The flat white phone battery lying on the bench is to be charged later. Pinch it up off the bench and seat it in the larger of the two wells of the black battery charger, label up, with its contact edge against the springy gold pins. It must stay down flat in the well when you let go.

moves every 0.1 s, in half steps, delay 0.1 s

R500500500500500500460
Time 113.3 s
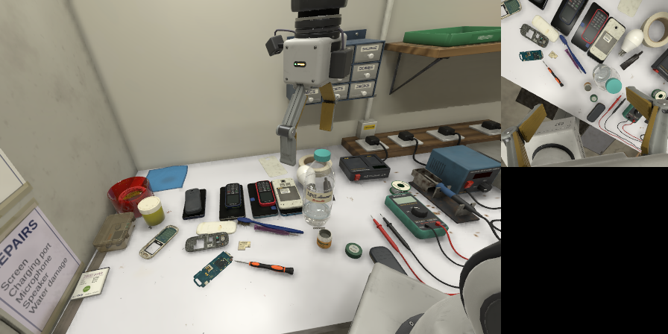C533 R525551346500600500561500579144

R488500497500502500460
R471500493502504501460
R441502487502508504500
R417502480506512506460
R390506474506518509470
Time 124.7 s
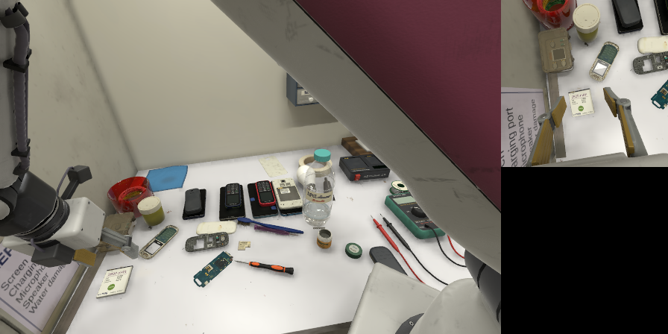C533 R421596322494593537599500517074

R485542490
R491530492
R496518495
hold
hold
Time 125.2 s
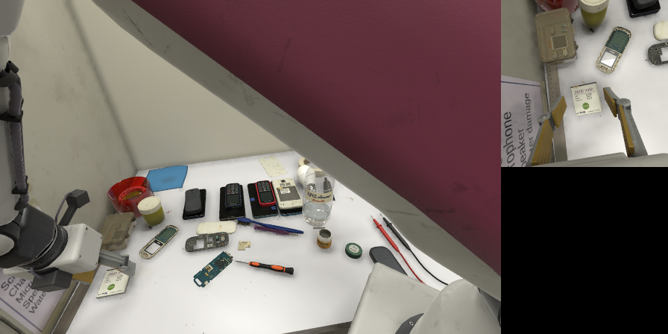C533 R418605319494593537599500517074

hold
R503506499
R504512501
R504518501
R504518501
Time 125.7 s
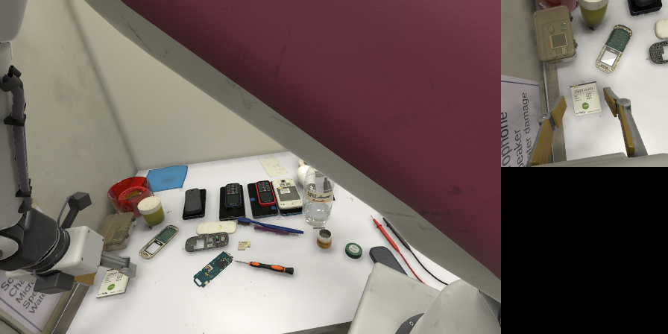C533 R419606319493593537599500517074

R503514499
hold
R500504500
hold
R500500500500500500468
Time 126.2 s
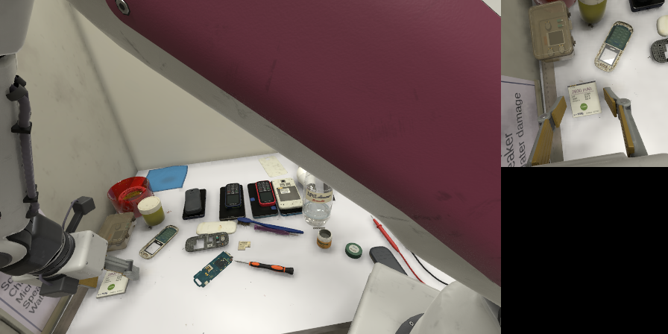C533 R419608319493593537599500517074

hold
hold
hold
hold
hold
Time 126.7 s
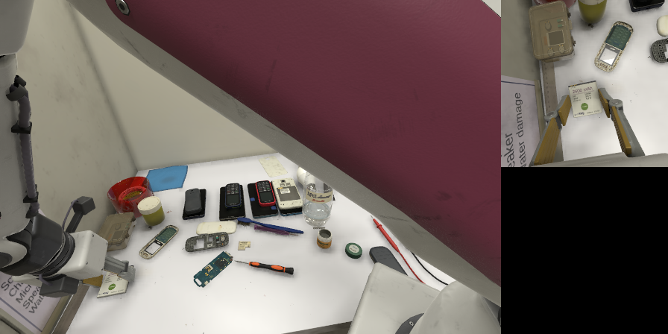C533 R419608319493593537599500517056

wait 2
R505484503
R512464508
R520434516
R533414522500502500500
R548400532
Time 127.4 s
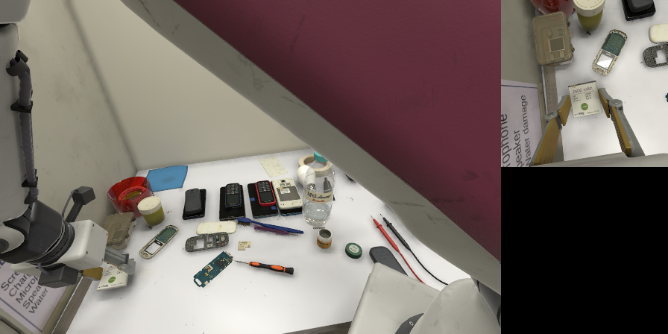C533 R421602321493593537599501517055

R563396542498502499500
R578400552497502498500
R590410560497504498500
R598424566
R605438570498504499500
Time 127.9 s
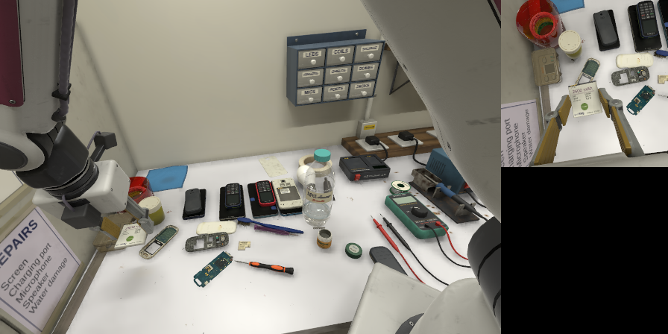C533 R436581330493593536599501515055

R610452573
R615464577498504499500
R616476578
R616486578498504499500
R619492577
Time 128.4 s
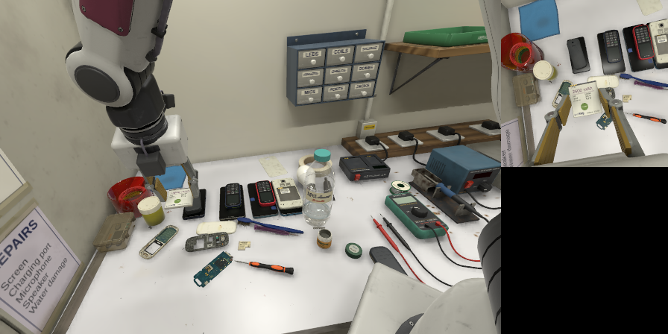C533 R459573346494594534599502514055

R618496579497504498500
R619498577
R618500579
R619500577499504497500
R622500577499504497500
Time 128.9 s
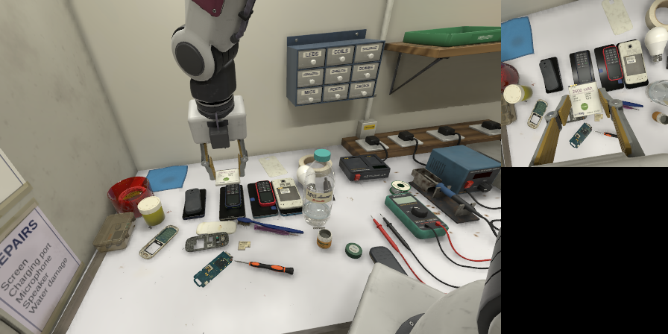C533 R484572362495595532599501512055

R623500575
R624498573498504499500
R624498571
R625498569498504499500
R627500566
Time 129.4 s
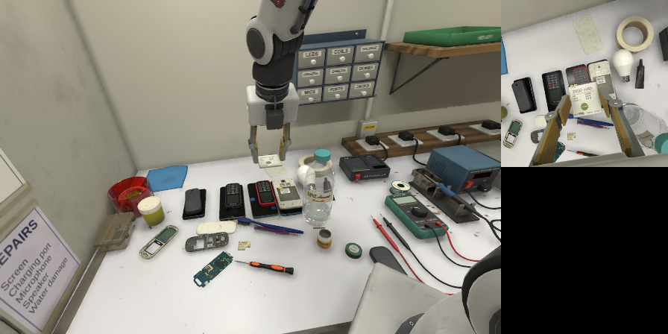C533 R507572376496595531600501510055

R629500562499504497500
R630500558499504497500
R632500555
R634502548498504499500
R636504545
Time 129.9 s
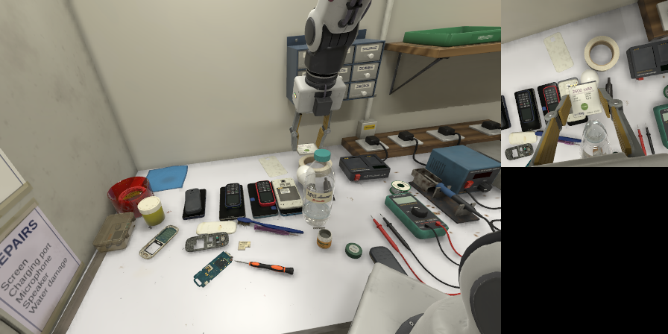C533 R536572389497595530600501508055

R636514541497504498500
R635524540
R627542537
R619558534
R601572529
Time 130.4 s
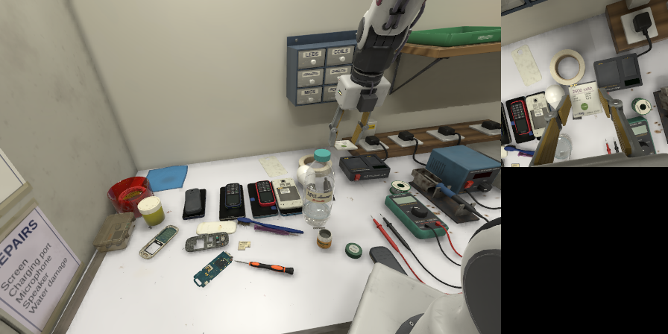C533 R561576397497596528600501506055

R581578523
R557574516
R538566511
R526552508
R516536506
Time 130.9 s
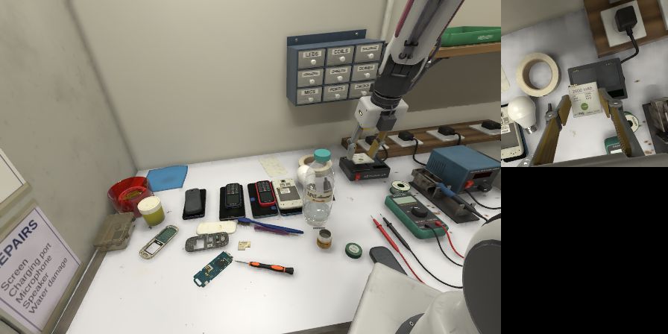C533 R578592402498596528600501506055

R511520502
R504508501
hold
hold
R496504509
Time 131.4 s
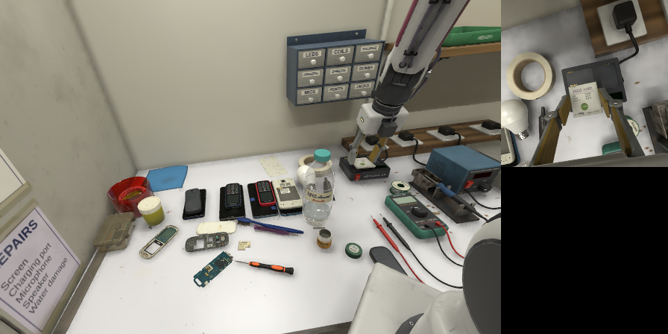C533 R580595402498596528600500506055

R494508520
R494510527
R495508526
R496508521
R497506515
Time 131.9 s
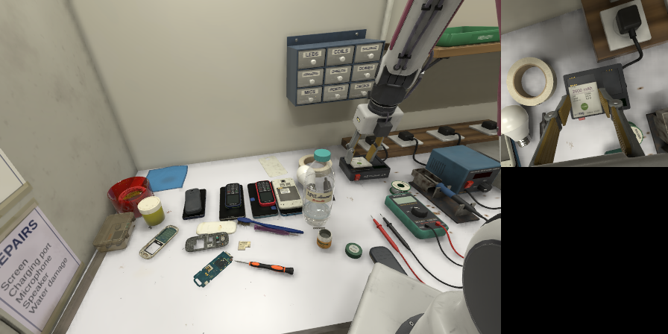C533 R579597406498596528600500506055

R499508509
R500508507
R500508507
R500504507
R499502509
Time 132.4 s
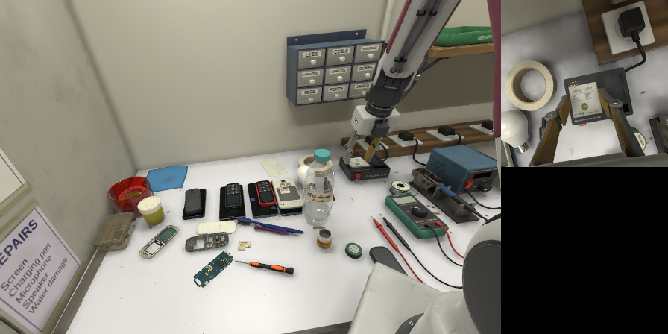C533 R579598408498596528600500506055

R499502509
hold
R499502504502500501500
R499502504504500501500
R499504502507500500500
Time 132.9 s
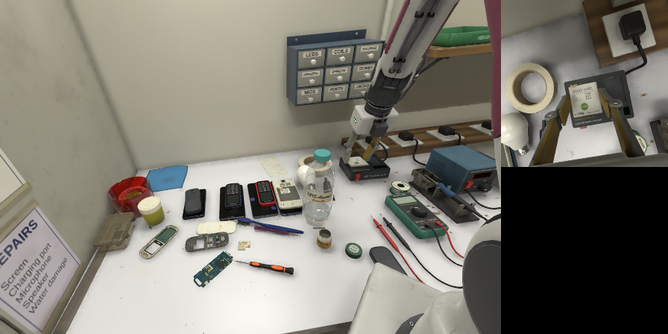C533 R579598409498596529600501506055

R500504500509500501500
R500504500509500501500
R500504500509500501500
R500502500507500500500
R500502500
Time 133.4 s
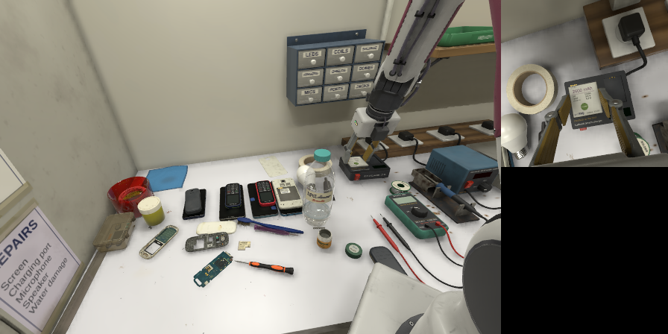C533 R579599409498594534600500506055

R500502500502500501500
hold
hold
hold
R500502500500500500513
hold
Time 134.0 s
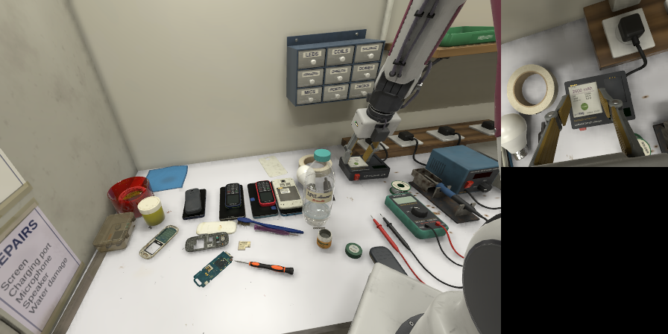C533 R579599409497593536600501506055

hold
hold
R500498500
R500492500
R501486498
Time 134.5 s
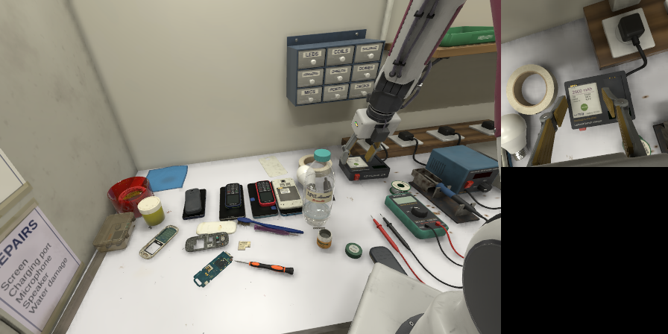C533 R579599409498593536600500506069

R503484499
hold
R500494500
hold
hold
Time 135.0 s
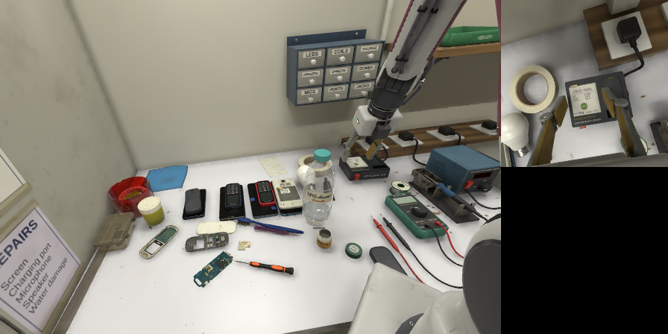C533 R579597409497593536600501506069

R500500500500500500460
R500500500500500500460
R500500500500500500460
hold
R500500500500500500460
R500500500500500500478
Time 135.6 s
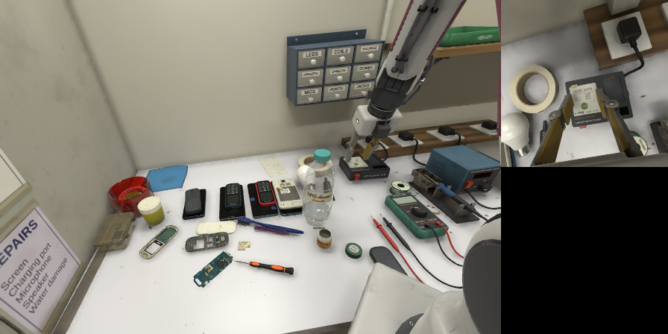C533 R579597409497593536600501506032

hold
hold
hold
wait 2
R500506500
R500510500
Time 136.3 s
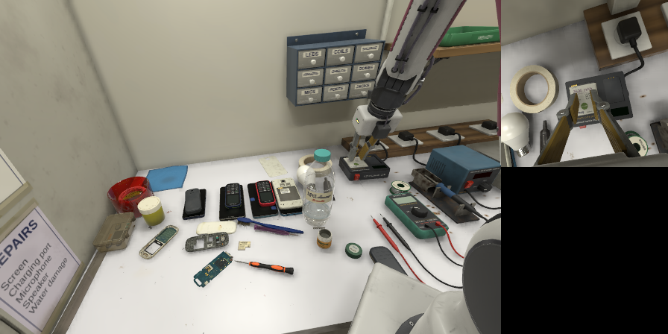C533 R579597409497593536600501506024

R500514500
R500512500
hold
R500504500
hold
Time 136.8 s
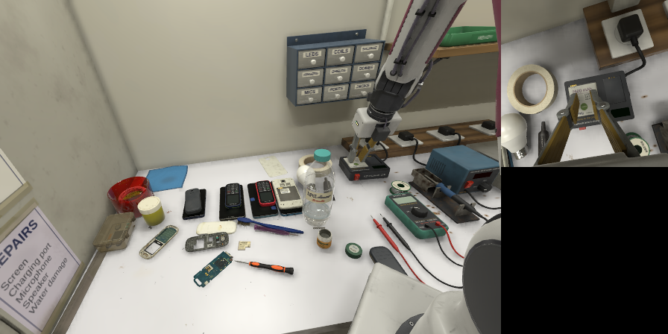C533 R579599409498593536600500506023

hold
R501488496
R501468488500500500540
R501438481500500500540
R502416475500500500540
R502406472500500500540
R503408471499500502540
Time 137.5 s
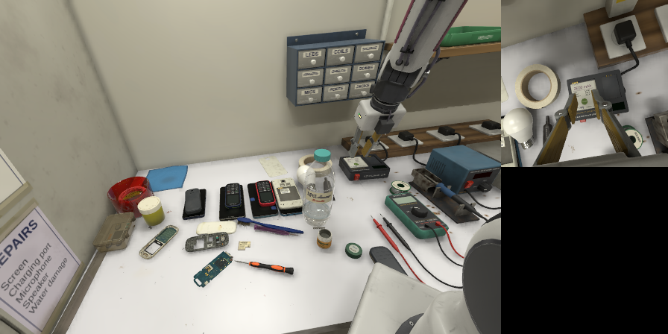C533 R579591407498593536600500506039

R502422475
R502440482
R501464488
R501484496500500500500
hold
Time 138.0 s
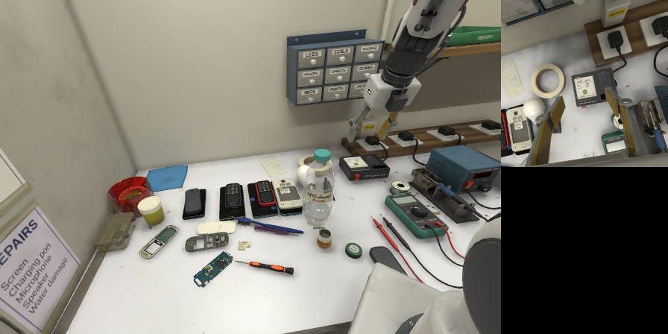C533 R579575402497593536600501506079

R500500500
hold
hold
hold
hold
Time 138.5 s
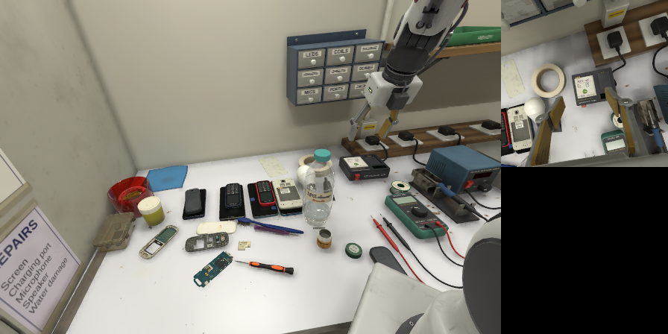C533 R580575402497593536600501506079

hold
hold
hold
hold
hold
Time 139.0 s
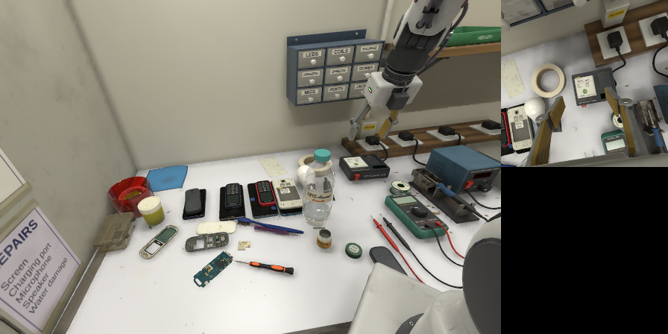C533 R579575402497593536600501506079

done
